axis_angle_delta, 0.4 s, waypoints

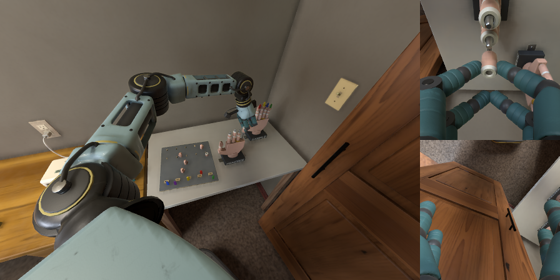R 398 -189 605, 0 0 -100, 0 100 0, 112, tips 19 -66 131, 19 66 131, -19 66 131, -19 -66 131. L 623 235 227, 25 -19 -95, 57 82 -1, 12, tips 19 13 130, 19 -15 131, -19 -6 128, -19 6 127. Base. Head 39 46. Camera 117 52 652, 54 44 -72, 63 -78 0

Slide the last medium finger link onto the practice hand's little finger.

right position: 0.0 0.0 0.0; rotation: 0.47 -0.88 0.02 0.1
left position: 0.0 0.0 -4.8; rotation: 0.19 -0.98 0.08 0.1; gripper: 0.0; thumb: 0.0 -1.0 -0.4; index: 0.0 1.6 -0.7; middle: 0.0 0.7 -0.3; ring: 0.0 -0.7 -0.3
base: 0.0 0.0 0.0
head: -0.1 0.0
